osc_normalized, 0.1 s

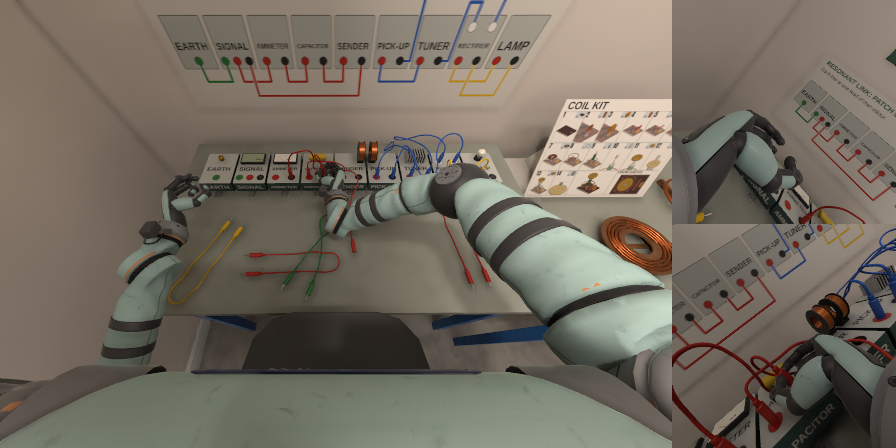R 594 48 77, 70 71 -10, 71 -70 0, 0, tips 14 30 89, 16 47 91, 6 38 53. L 434 292 199, 76 -65 0, -65 -76 0, 11, tips 15 -23 90, 14 -57 91, 5 -37 62. Base. Head 0 55. Camera 105 2 577, 50 0 -86, 0 -100 0

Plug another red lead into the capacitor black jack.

[-0.001, 0.001, -0.005, 0.000, 0.000, 0.000, 1.00, 0.000, 0.000, 0.000, 0.000, 0.000, 0.000, 0.000, 0.000, 0.000, 0.000, 0.000, 0.000, 0.000, 0.000, 0.000, 0.71, 0.000, 0.000, 0.000, 0.000, 0.000, 0.000, 0.000, 0.000, 0.000, 0.000, 0.000, 0.000, 0.000, 0.000]
